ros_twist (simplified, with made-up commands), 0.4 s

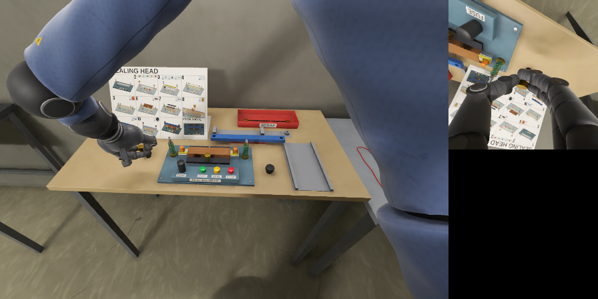R 625 241 123, 53 -1 -85, -22 96 -15, 4, tips 0 -19 176, 15 -2 173, -15 19 178. Base. Head -4 43. Camera 138 -7 572, 72 -5 -69, -7 -100 0

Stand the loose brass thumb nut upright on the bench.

twist: {linear: {x: -0.004, y: 0.044, z: -0.053}, angular: {x: -0.05, y: -0.21, z: 0.05}}
gripper: {position: 0.000}
thumb: {thumb_x: 0.000, thumb_y: 0.000, thumb_z: 0.000}
index: {index_x: 0.000, index_y: 0.000, index_z: 0.000}
middle: {middle_x: 0.000, middle_y: 0.000, middle_z: 0.000}
cmd_vel: {linear: {x: 0.000, y: 0.000}, angular: {z: 0.000}}
head: {pan: 0.00, tilt: 0.00}
